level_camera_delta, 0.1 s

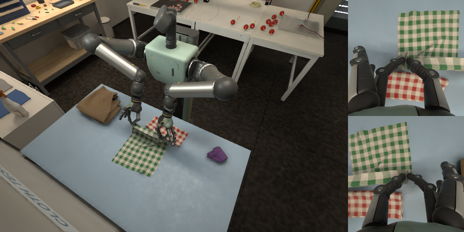R -267 880 614, -24 87 -43, -87 0 48, 1, tips 0 -9 146, 23 80 144, 0 9 148, -23 80 144. L -72 881 505, -24 87 -43, -87 1 49, 0, tips 0 9 146, 23 -90 139, 0 -8 148, -23 -80 144. Base. Camera 1824, 0 80 60, 100 0 0

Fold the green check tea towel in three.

R500503504504499498499t500510496i500499500m500486494r500500500 L503503507504499497500t500491496i500500500m500512495r500500500 B500500500
